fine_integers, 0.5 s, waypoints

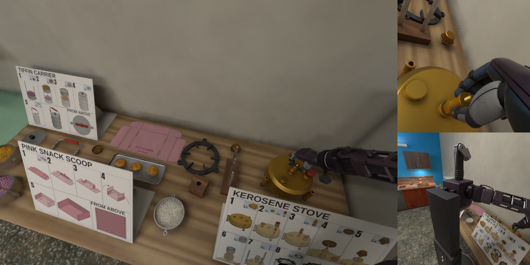R 424 -401 130, -1 1 -100, 89 45 0, 11, tips 11 28 104, 19 51 104, 5 52 105, -9 36 47, -18 35 43. Base. Camera 124 -10 758, 62 -5 -78, -8 -100 0
42356,-40073,13000,-16444,-26637,-31,1094,1148,2806,10391,1937,5115,10443,466,5205,10523,-890,3601,4713,-1822,3464,4302,0,0,0

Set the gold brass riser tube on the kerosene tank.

42560,-40107,13019,-27544,-15043,-136,0,1338,4032,9957,1889,4750,10312,465,4695,10356,-909,3627,4701,-1764,3390,4365,2,3,1
